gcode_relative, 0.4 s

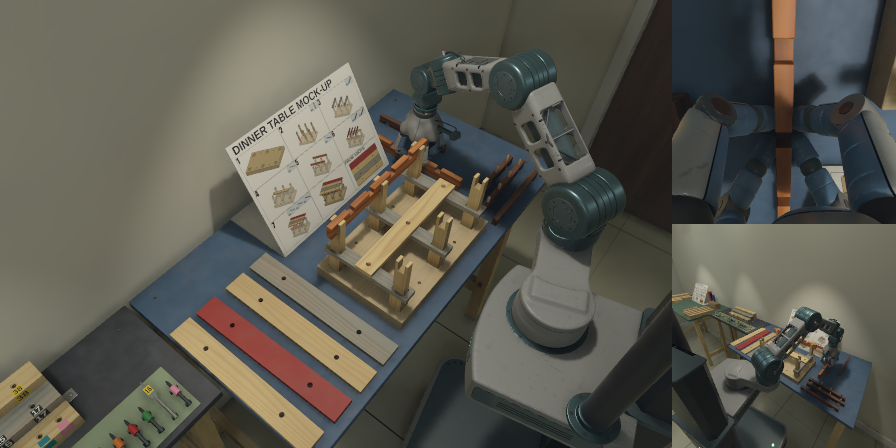R 487 -394 851, 1 -1 -100, 84 53 0, 19, tips 0 -19 156, 19 0 156, 0 19 156, -20 0 156. Base. Camera 162 686 1881, 30 -57 -76, -88 -47 0

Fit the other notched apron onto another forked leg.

G91 G1 X-1.3 Y0.2 Z20.0 A0.0 B0.0 C0.0 S4.7
